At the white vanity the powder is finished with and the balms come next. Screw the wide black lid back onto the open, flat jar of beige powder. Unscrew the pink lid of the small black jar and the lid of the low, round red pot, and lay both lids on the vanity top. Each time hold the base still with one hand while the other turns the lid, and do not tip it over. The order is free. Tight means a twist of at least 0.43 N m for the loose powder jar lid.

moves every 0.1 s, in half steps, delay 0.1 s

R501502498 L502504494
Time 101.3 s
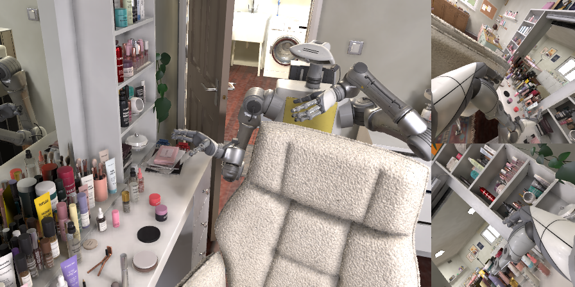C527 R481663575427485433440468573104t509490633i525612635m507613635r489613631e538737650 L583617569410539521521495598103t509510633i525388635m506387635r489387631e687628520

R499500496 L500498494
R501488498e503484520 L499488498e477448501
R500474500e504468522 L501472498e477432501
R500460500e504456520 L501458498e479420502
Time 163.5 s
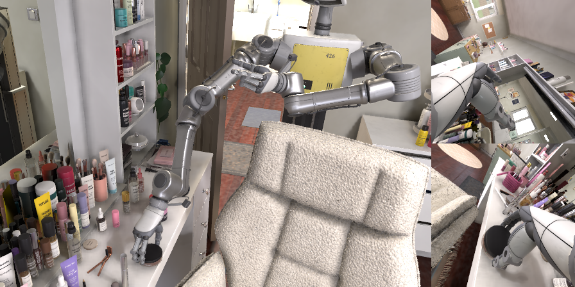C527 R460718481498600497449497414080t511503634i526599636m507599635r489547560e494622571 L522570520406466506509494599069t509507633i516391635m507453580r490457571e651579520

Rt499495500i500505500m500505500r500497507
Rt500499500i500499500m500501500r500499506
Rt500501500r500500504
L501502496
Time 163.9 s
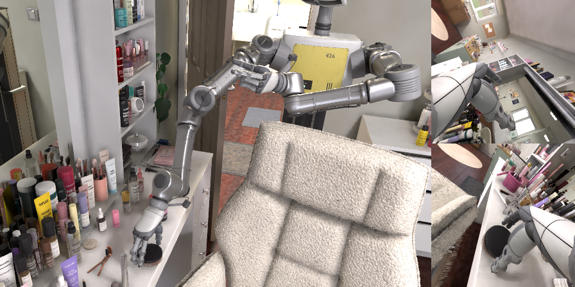C527 R461718480498600497449497414096t509495634i526607636m507607635r489543568e494622571 L522570520406466506509494599069t509507633i516391635m507453580r490457571e651579520

hold
R494498492r500500501
R496480493
R496454493
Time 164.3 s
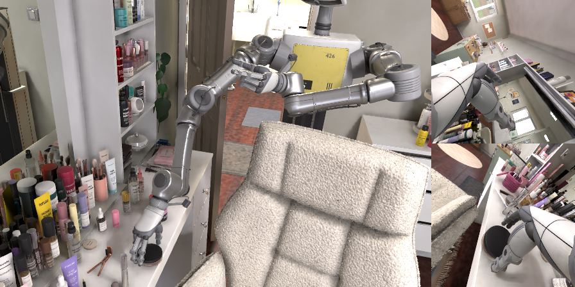C527 R460716481498600498449497414094t510496634i526606636m507607635r489544571e493622572 L522570520406466506509494599069t509507633i516391635m507453580r490457571e651579520

R498432493e431412536
R500418508501504498500e422398546
R504414530503508497500
R505432560503514497500
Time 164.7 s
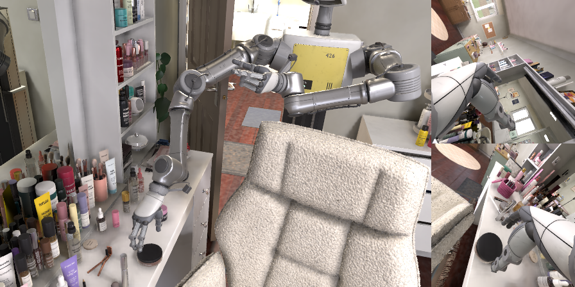C527 R461701482498600497447497415094t510496634i526606636m507607635r489544571e484609575 L522570520406466506509494599069t509507633i516391635m507453580r490457571e651579520

R506462585502522499500
R507490602502526499500
R507502609503528497500e442460596
R507508609503528497500e451458594
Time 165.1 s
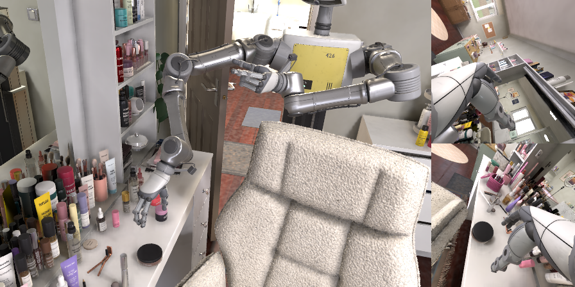C527 R462693501498600498435497424094t510496634i526606636m507607635r489544571e472598589 L522569520406466506509494599069t509507633i516391635m507453580r490457571e651579520

R507512609503528497500e459462590
R509512605502526499500e465468583
R506512600502524499500
R506516579505520497500
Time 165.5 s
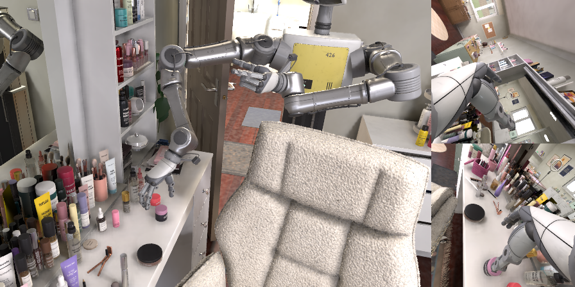C527 R464694523499600498422498438094t510496634i526606636m507607635r489544571e465594603 L522570520406466506509494599069t509507633i516391635m507453580r490457571e651579520

R504522551505514497500
R503524526502508499500
hold
hold
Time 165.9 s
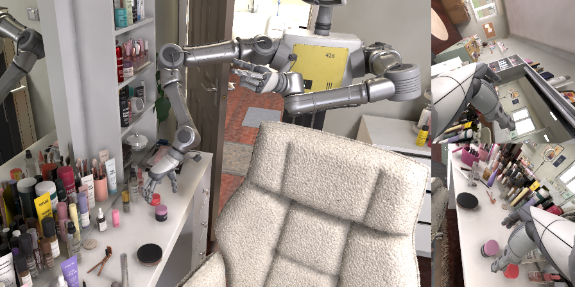C527 R465697533500600499416499445094t510496634i526606636m507607635r489544571e463594609 L522570520406466506509494599069t509507633i516391635m507453580r490457571e651579520

R501504498
hold
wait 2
R501506498
hold
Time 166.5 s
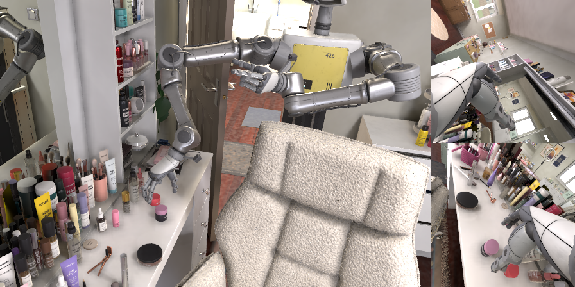C527 R465697533500600500416500445094t510496634i526606636m507607635r489544571e463594609 L522569520406466506509494599069t509507633i516391635m507453580r490457571e651579520

hold
hold
R499518498t500502500i500498500m500497500
R499534498t501506500i500494500m500493500
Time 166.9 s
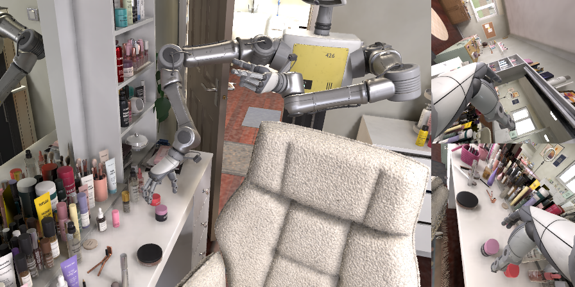C527 R465698533500600499416500445094t510496634i526606636m507607635r489544571e463594609 L522569520406466506509494599069t509507633i516391635m507453580r490457571e651579520

R499548498t501509500i500491500m500490500
R501552496t502510500i500490500m500489500
R499550496t502510500i500490500m500489500e500514506
R501544498t501508500i500496500m500495500
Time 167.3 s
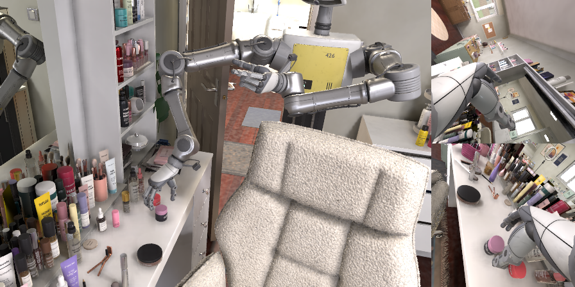C527 R464707533500600500416500445073t511506634i526595636m507595635r489544571e464600607 L522570520406466506509494599069t509507633i516391635m507453580r490457571e651579520

R501534498t500503500i500496500m500496500
R501528498t500498500i500501500m500499500
R499516498t500507499i499496499m500495499r500500499
Rt500500499i500499500m500499500r500499500
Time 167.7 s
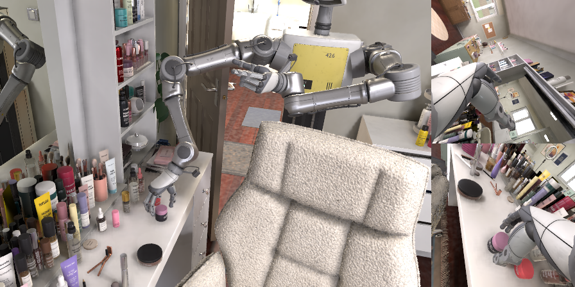C527 R464713533500600500416500445065t512510634i526591636m507590635r489544571e466604605 L522569520406466506509494599069t509507633i516391635m507453580r490457571e651579520

R501504498t500502500m500499500r500499500
Rm500502500r500500501
Rt500502501i500498500m500498500r500501500
Rt501506500i500494500m500494500
Rt501509500i500491500m500491500
